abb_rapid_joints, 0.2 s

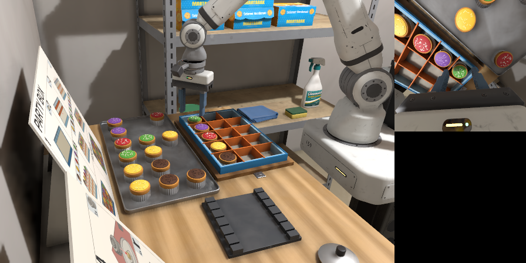R joints 18 24 111 0 46 -69, 520 -155 849, 0 0 -100, 78 -63 0, 53. Torso joints 381. Base. Camera 760 723 1250, -25 -85 -46, -96 27 2
MoveAbsJ [18.4,23.5,110.8,-0.4,45.7,-69.4], vmax, fine, tool0;
g_MoveTo 52.6;
Set_torso [381.3];
Set_base [0.0,0.0,0.0];

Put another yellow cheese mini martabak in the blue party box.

MoveAbsJ [14.3,25.5,105.6,-0.4,49.0,-65.3], vmax, fine, tool0;
Set_base [-0.1,0.0,0.0];
